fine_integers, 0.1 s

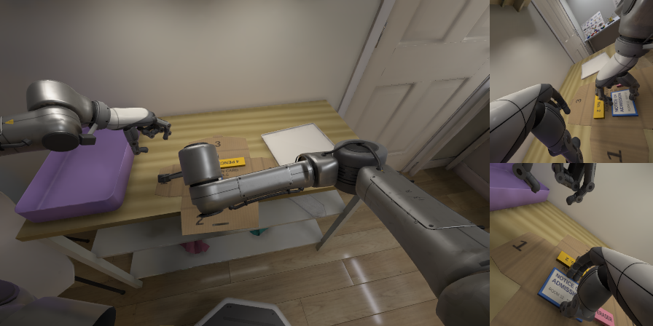R 493 175 22, 2 0 -100, 97 23 2, 47, tips 13 19 134, 26 80 135, 7 83 135, -11 46 60. L 529 321 125, 12 -11 -99, -74 65 -17, 31, tips 14 -18 123, 17 -83 124, 7 -47 80, -11 -44 71. Base. Head 7 48. Camera 132 12 529, 66 8 -75, 12 -99 0
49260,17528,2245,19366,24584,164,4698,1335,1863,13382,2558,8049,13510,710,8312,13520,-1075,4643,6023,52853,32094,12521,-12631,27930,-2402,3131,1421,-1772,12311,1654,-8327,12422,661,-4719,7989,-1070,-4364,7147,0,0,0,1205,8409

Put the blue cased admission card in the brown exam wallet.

49249,17601,2245,19363,24583,170,6046,1135,1063,13382,2558,9150,13510,710,9212,13520,-1076,4343,6723,52867,32095,12525,-12630,27947,-2422,3137,1404,-1788,12352,1666,-8345,12424,734,-4720,8004,-1144,-4362,7162,3,4,3,1194,8400
